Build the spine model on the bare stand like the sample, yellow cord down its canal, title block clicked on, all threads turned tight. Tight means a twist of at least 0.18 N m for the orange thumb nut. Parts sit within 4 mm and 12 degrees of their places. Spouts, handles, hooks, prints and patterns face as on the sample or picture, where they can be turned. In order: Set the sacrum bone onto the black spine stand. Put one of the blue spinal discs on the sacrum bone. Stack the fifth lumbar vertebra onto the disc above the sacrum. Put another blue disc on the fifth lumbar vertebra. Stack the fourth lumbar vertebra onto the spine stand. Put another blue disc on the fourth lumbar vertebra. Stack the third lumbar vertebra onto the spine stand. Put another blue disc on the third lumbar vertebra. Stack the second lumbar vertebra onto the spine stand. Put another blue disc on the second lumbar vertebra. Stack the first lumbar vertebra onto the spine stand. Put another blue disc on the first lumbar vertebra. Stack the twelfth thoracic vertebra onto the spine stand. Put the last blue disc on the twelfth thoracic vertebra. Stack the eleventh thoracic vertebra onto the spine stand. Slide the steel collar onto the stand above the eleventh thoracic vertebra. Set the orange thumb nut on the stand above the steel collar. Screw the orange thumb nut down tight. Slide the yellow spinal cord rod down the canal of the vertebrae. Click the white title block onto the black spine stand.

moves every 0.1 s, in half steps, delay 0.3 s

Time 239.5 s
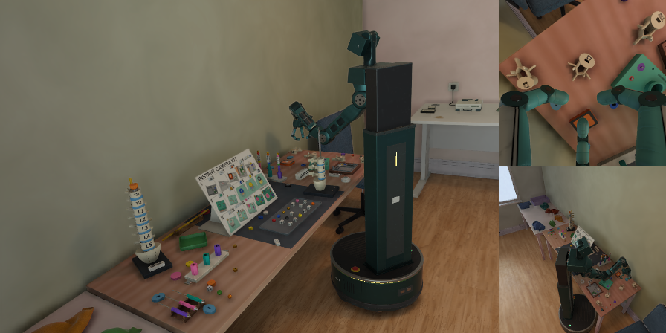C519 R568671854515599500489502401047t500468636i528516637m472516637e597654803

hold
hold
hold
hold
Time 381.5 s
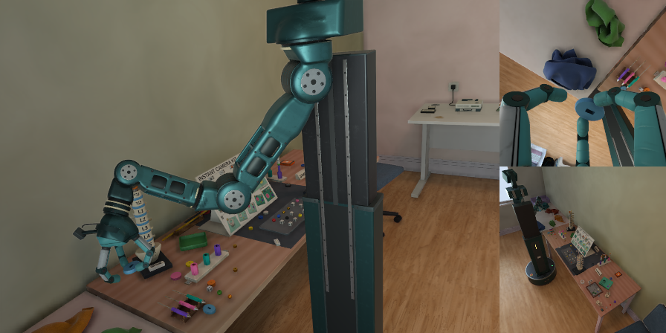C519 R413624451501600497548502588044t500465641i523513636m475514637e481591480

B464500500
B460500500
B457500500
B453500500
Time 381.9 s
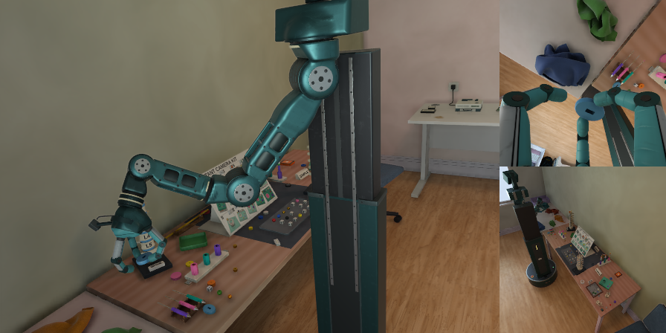C519 R418624459501600497548502588044t500465641i523513636m475514637e487591489

B449500500
B446500499
B443500499
B440500499
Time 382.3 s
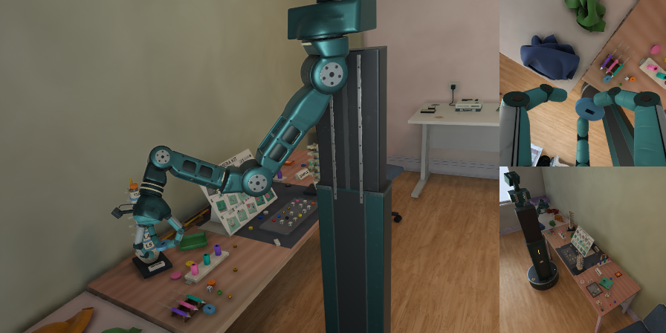C519 R429624475501600497548502588044t500465641i523513636m475514637e497591504

B437500500
B434500500
B431500500
B430500500
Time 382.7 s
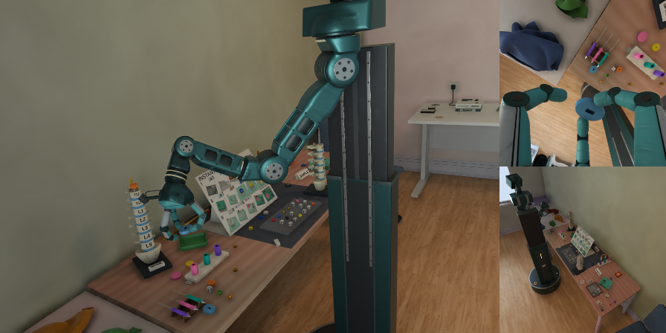C519 R440624492501600497548502588044t500465641i523513636m475514637e510591524

B428500500
B426500499
B425500499
B423500499
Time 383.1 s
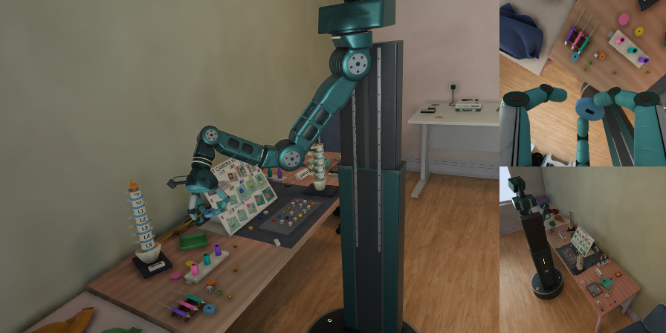C519 R457624519501600497548502588044t500465641i523513636m475514637e525591547

B422500500
B421500500
B421500500
B420500499
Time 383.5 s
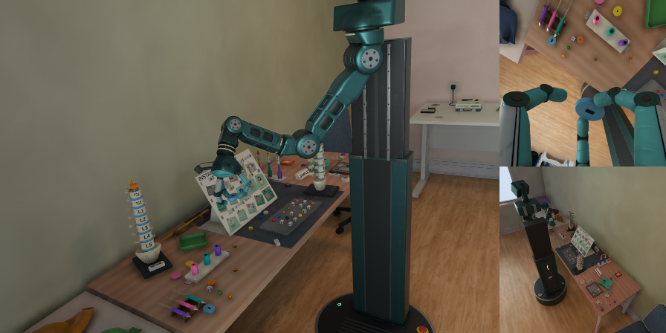C519 R474624545501600497548502588044t500465641i523513636m475514637e542591574

B420500499
B421500500
B420500500
B422500500
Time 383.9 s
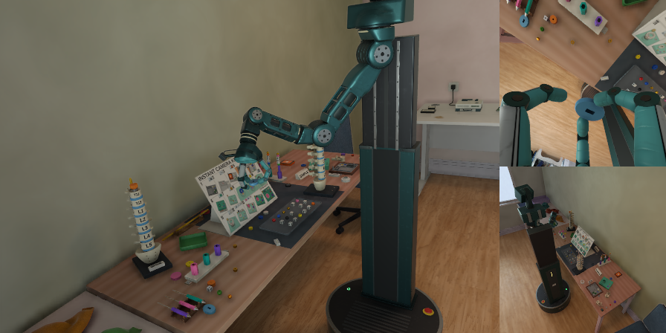C519 R492624573501600497548502588044t500465641i523513636m475514637e560591601

B423500499
B424500499
B425500499
B427500500
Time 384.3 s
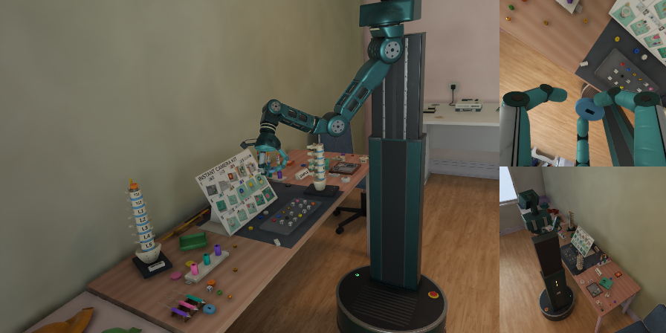C519 R510624600501600497548502587044t500465641i523513636m475514637e578591629

B429500500
B431500500
B434500500
B436500500
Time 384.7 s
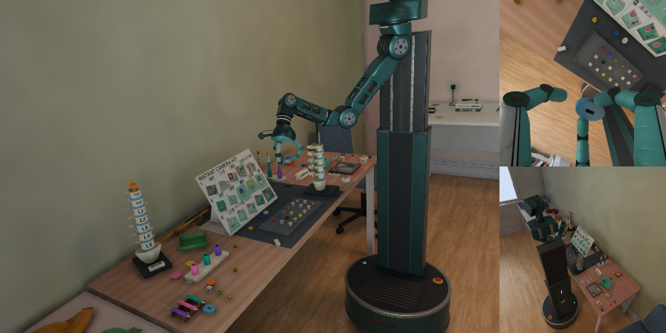C519 R527624627501600497549502587044t500465641i523513636m475514637e595591655

B439500500
B442500499
B445500499
B448500499
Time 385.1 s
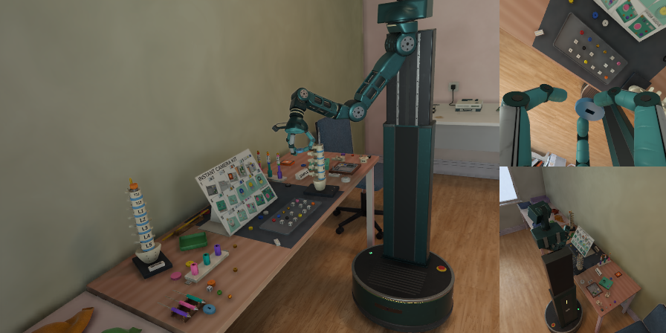C519 R542623650501600497549502587044t500465641i523513636m475514637e610591678

B452500500
B456500500
B459500500
B463500500
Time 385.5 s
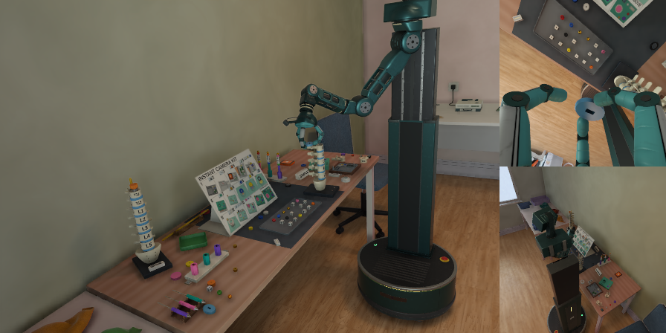C519 R555623670501600497549502587044t500465641i523513636m475514637e623591698

B467500500
B471500500
B475500500
B480500500
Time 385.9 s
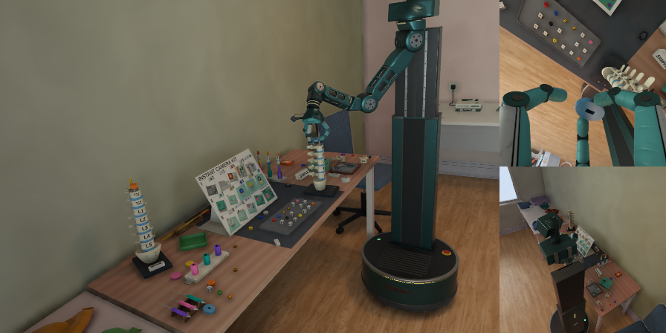C519 R564624682501600497549502587044t500465641i523513636m475514637e633591712

B485500500
B489500500
B493500500
hold
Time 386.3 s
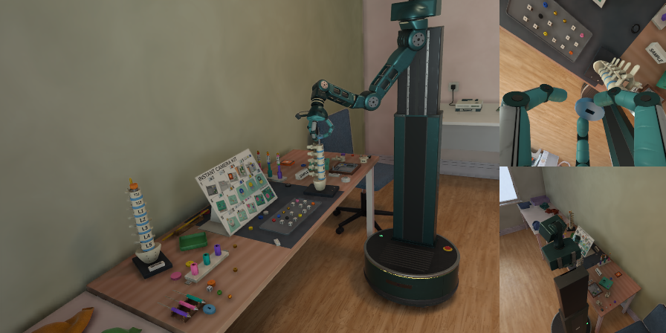C519 R571623693501600497549502587044t500465641i523513636m475514637e639591721

hold
hold
R499464498
R502428506
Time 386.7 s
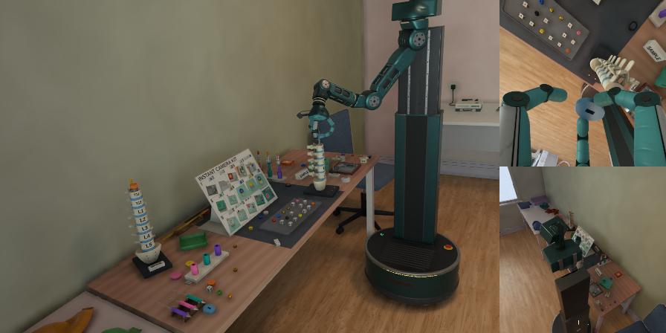C519 R572623696501600497549502587044t500465641i523513636m475514637e641591724

R506420530502500501500
R514442554
R518474568504500501500
R517500566
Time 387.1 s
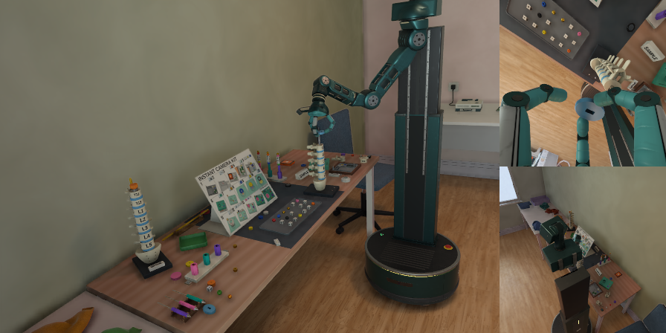C519 R572617696501600497549502587044t500465641i523513636m475514637e638589723

R511510543504500499500
hold
R500500500
hold
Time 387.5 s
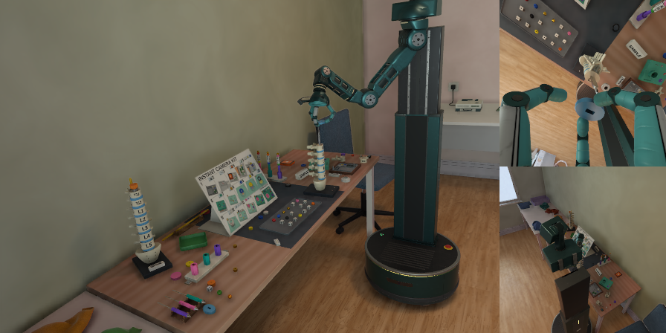C519 R575610708500600499549501587044t500465641i523513636m475514637e638589728

R498500499
R490502501498502499500
R482506501496504499500
R480512501496502499500
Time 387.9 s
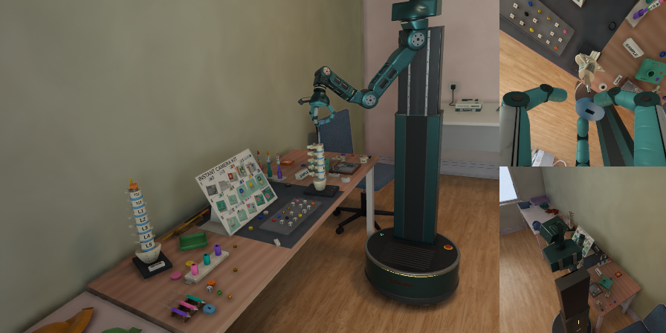C519 R576610710500600501549499587044t500465641i523513636m475514637e639590729

R485516500498502499500
R492514500
R498508499
R500508500
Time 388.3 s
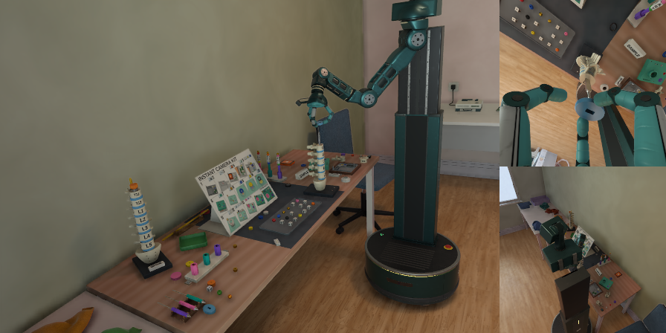C519 R573612710501600498550501587044t500465641i523513636m475514637e637589730

R502510499
R502510499
R500508500
R500508500
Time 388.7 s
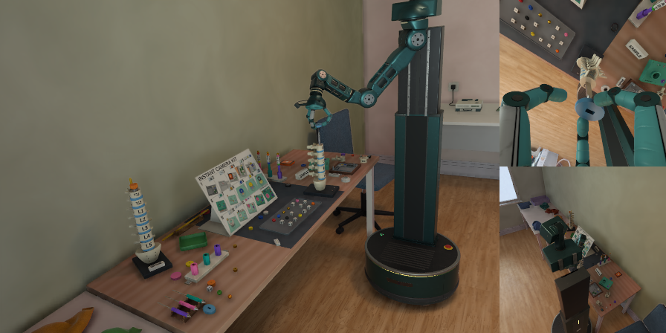C519 R572614710501600498551501586044t500465641i523513636m475514637e637589730

R500506500
R500504500
hold
hold
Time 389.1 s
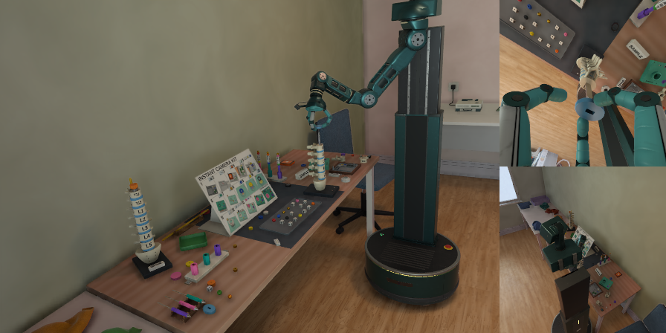C519 R572616710501600498551501586044t500465641i523513636m475514637e638589730

hold
hold
hold
R502498501
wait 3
R500512500
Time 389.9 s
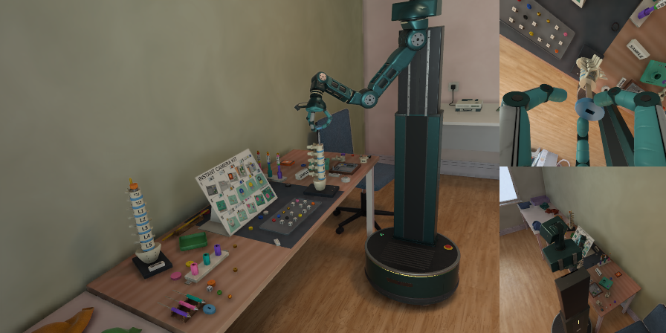C519 R572616710501600498551501586044t500465641i523513636m475514637e638590730

R500522500
R498524501
R498518501
R500512500
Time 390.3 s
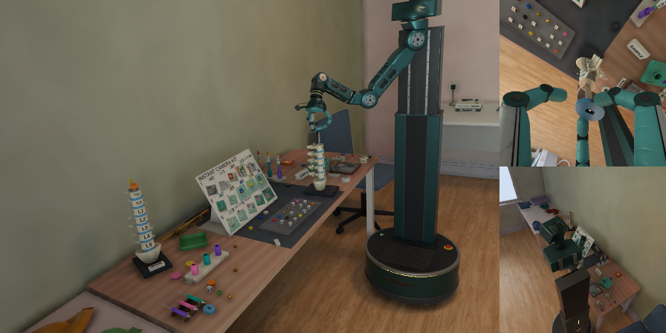C519 R572618710501600498551501586044t500465641i523513636m475514637e639590730

R504506499
R502502499
R498502501
R500504500
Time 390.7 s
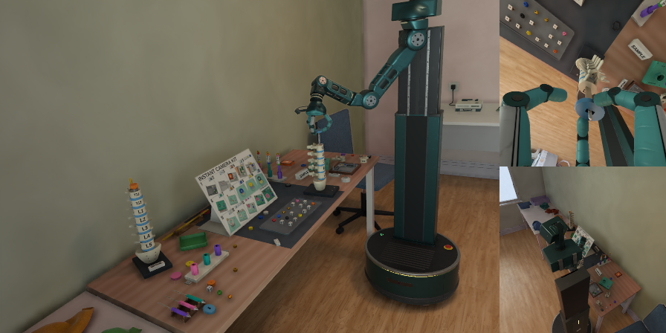C519 R572621710501600498551501586044t500465641i523513636m475514637e640591730

R502504499
hold
R500502500
hold
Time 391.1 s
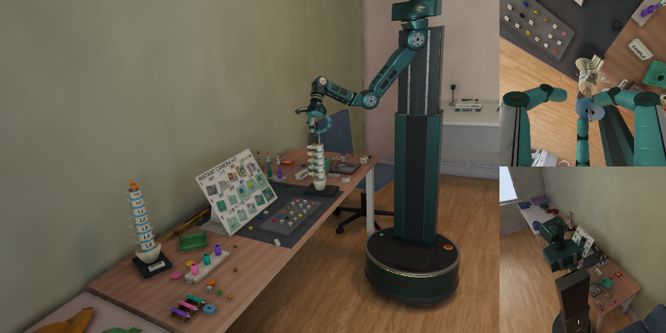C519 R572622710501600498551501586044t500465641i523513636m475514637e640591730

hold
R500500500
hold
R500502500
R500510500505500497500
R499520498513500493500
R499524498520498489500
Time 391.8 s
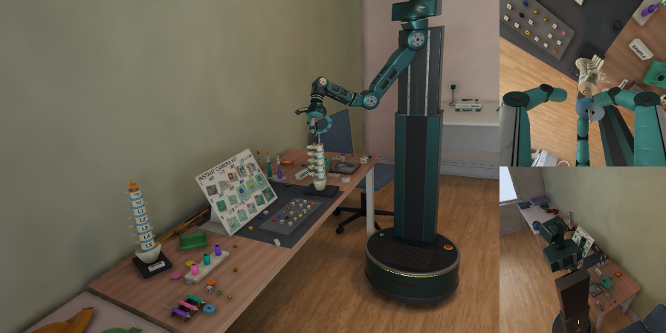C519 R572622710501600498551501586044t500465641i523513636m475514637e640591730

R499524496522498488500
R499524496524500488500
R499524496524500488500
R499524498523500486500
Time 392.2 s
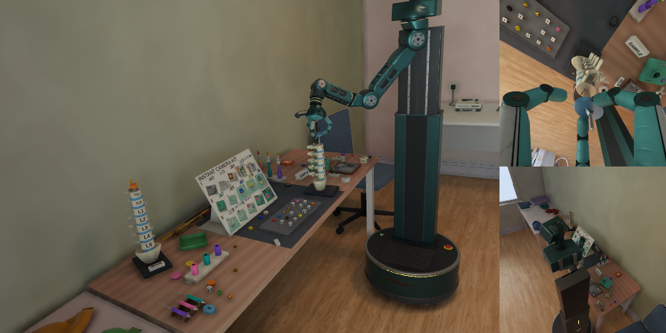C519 R572625711505600504551494586044t500465641i523513636m475514637e639590728

R499524498523500486500
R499524498522500488500
R499524498522498488500
R499526498520498489500
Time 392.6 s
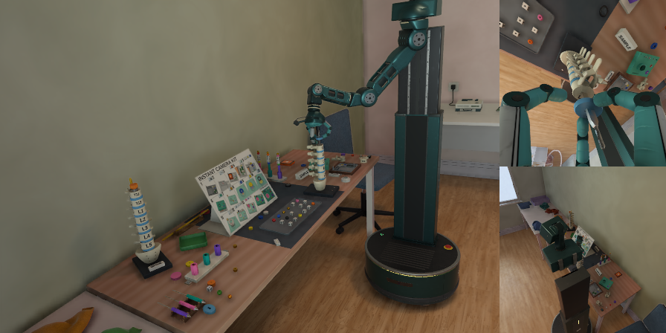C519 R572631711516596522548473583044t500465641i523513636m475514637e635586723

R499524498516500492500
R499520498509500496500
R499514498504500499500
R499508498
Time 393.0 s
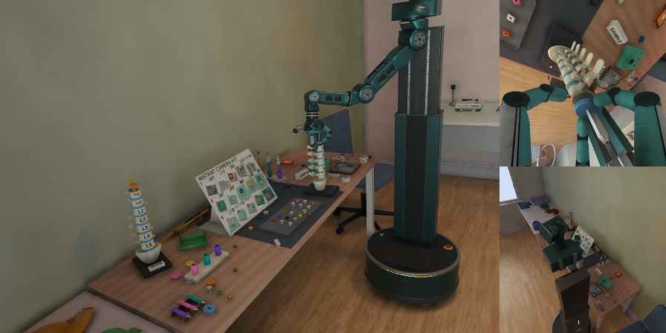C519 R572636711524590537544456578044t500465641i523513636m475514637e630580719

hold
hold
Ri497498498m503498498
R500500500i499499499m501499499
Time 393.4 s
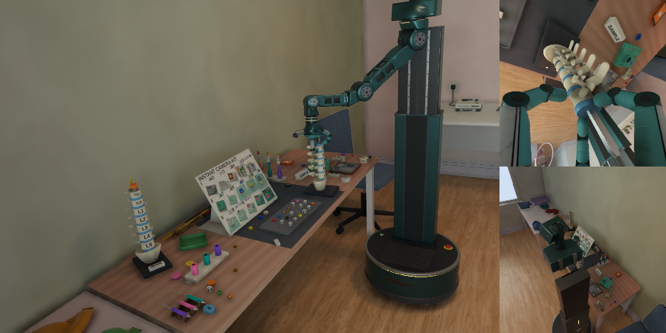C519 R572639711526587541543451576044t500465641i523513636m475514637e629577717

R500498500t500499501i501500500m499500500
Rt500498502i501501500m499501500
R500494500t500498502i502501500m498501500
R502488499t500496504i505503501m495503503
R502476499t500494508i511506511m491505511
R502472499t500491509i513507516m488507515
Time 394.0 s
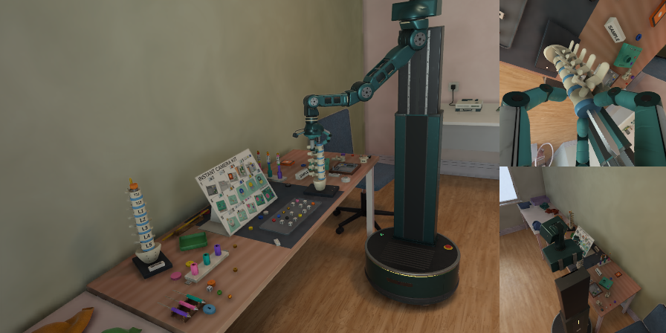C519 R572639711526587541543452576045t500464642i523514636m475515637e629577717

R500478500t500495506
Rt500499501i505503506
Rt500502500
hold
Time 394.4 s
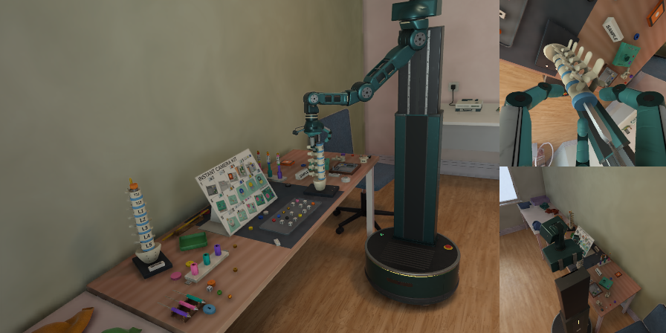C519 R573635711526587541543452576066t500457650i534520646m465520647e629578717

Rt500499500
R500494500
R500464500498494499500
R501428498495488497500
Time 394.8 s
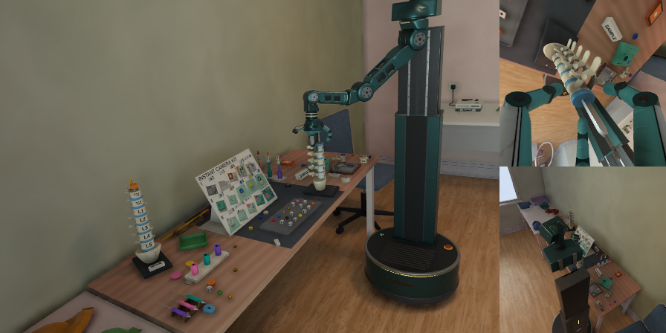C519 R572634711526587541543452576073t500456652i539523652m461523652e629578717

R503402495493484496500
R500392494491482498500
R486388487489486505500
R471394485489494513500
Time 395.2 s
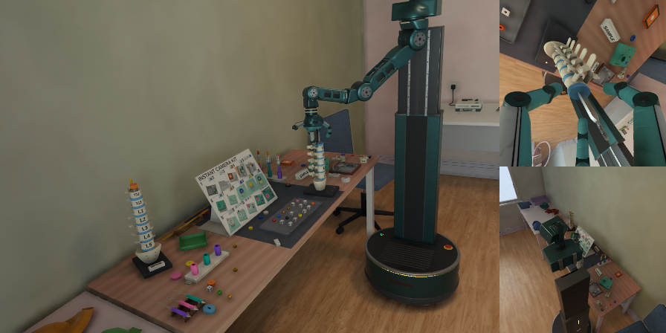C519 R572626711525588540540453578074t500455652i539523652m461523652e629577717

R456400491489500520500
R450414505489502521500
R458458544494500516500
R471504584500494508500
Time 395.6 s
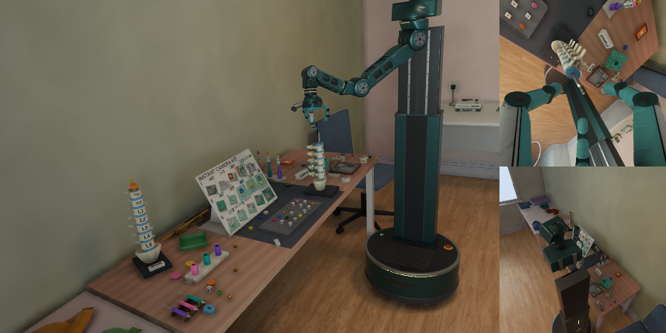C519 R570604708518592536534460585074t500455652i539523652m461523652e624571717

R484536605501490504500
R493542605501490502500
R499546606502490501500
R503546605502490499500
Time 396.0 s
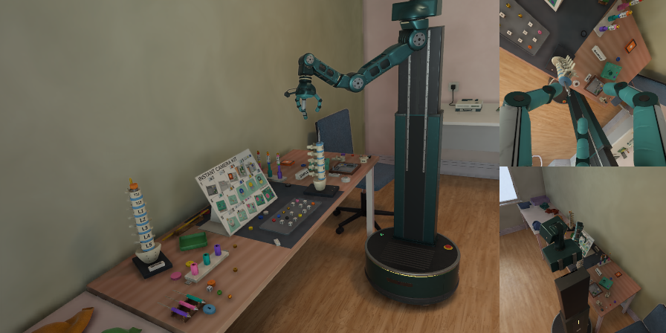C519 R562594713507595532538468587074t500455652i539523652m461523652e621566722

R509546603500490500500
R512544602501490502500
R516544601501490502500
R521544602499490502500
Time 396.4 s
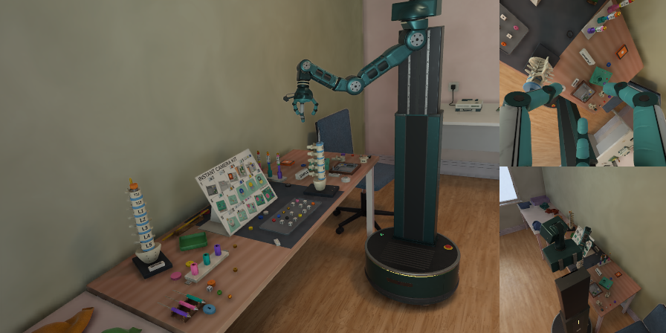C519 R560604738504594533531468590074t500455652i539523652m461523652e623572734

R526548601499490502500
R532548599499490504500
R537546594497488505500
R543548594497488505500
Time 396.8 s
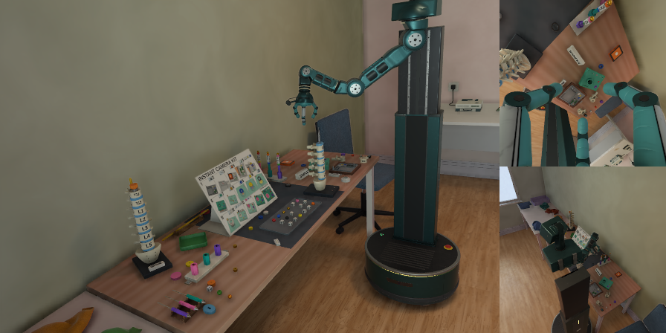C519 R563613760500595532525469592074t500455652i539523652m461523652e628577746

R547548591498490507500
R553548590496490507500
R558548586496490507500
R563550583496490509500
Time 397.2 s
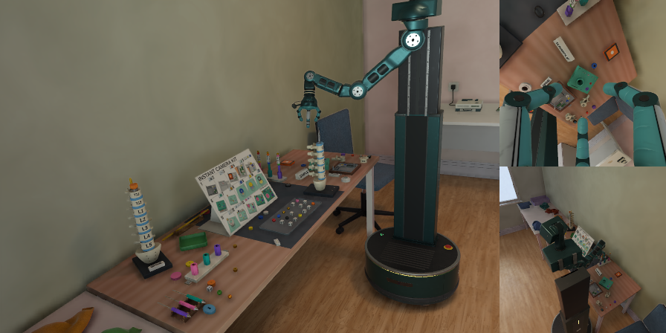C519 R570623780494595530518471594074t500455652i539523652m461523652e636583756

R568548577495490512500
R571546574495490512500
R578548568495492514500
R583550563496492516500
